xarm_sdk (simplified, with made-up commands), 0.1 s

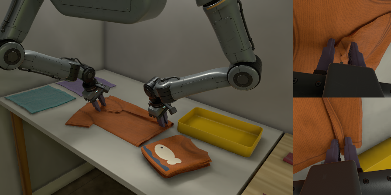R 277 -111 27, 40 -11 -91, 88 -25 41, 13. L 276 212 27, 41 -11 -91, 87 -24 42, 29. Base. Camera -744 -439 612, 85 34 -40, 40 -91 6
right.set_servo_cartesian([277.0, -111.3, 27.2, 155.6, -0.1, 74.2])
right.set_gripper_position(115)
left.set_servo_cartesian([275.7, 212.2, 27.4, 155.1, 0.0, 74.4])
left.set_gripper_position(258)
base.move(0.0, 0.0, 0.0)

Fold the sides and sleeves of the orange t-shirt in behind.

right.set_servo_cartesian([272.4, -110.4, 30.0, 159.9, -0.2, 74.2])
right.set_gripper_position(325)
left.set_servo_cartesian([271.6, 213.7, 30.2, 159.7, 0.0, 74.4])
left.set_gripper_position(322)
base.move(0.0, -0.1, 0.0)
